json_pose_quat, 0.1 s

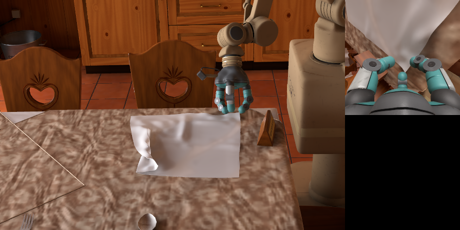R 386 313 803, 0 57 -82, -17 -81 -56, 36, tips 0 -29 120, 24 14 119, -25 14 119. Camera 424 1849 1603, 8 -88 -47, -100 -7 -5
{"arm": {"position": [0.386, 0.313, 0.803], "rotation": [0.299, -0.950, 0.082, 0.026], "gripper": 0.036, "thumb": [0.000, -0.029, 0.120], "index": [0.024, 0.014, 0.119], "middle": [-0.025, 0.014, 0.119]}}

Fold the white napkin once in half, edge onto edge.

{"arm": {"position": [0.386, 0.301, 0.806], "gripper": 0.037, "thumb": [0.000, -0.028, 0.120], "index": [0.025, 0.014, 0.119]}}
